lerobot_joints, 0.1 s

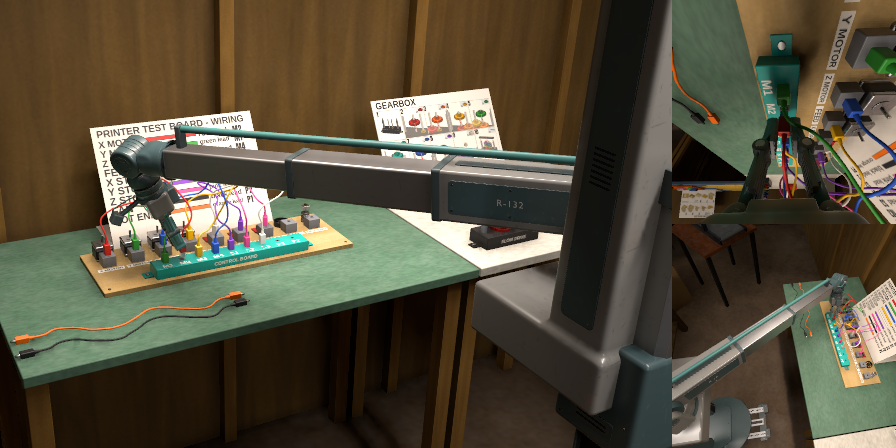R joints -34 84 269 269 -18 -98 124, 866 473 886, -1 -39 -92, 100 0 -1, 15. Torso joints 708. Base. Camera -798 1046 1691, 79 -47 -40, -49 -87 4
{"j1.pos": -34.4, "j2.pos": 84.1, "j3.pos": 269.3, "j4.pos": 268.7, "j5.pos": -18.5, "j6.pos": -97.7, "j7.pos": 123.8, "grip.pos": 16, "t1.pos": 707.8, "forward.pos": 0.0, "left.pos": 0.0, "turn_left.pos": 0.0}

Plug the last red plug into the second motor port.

{"j1.pos": -34.3, "j2.pos": 83.6, "j3.pos": 269.3, "j4.pos": 268.7, "j5.pos": -18.1, "j6.pos": -96.9, "j7.pos": 123.9, "grip.pos": 8, "t1.pos": 707.8, "forward.pos": -0.1, "left.pos": 0.0, "turn_left.pos": 0.0}
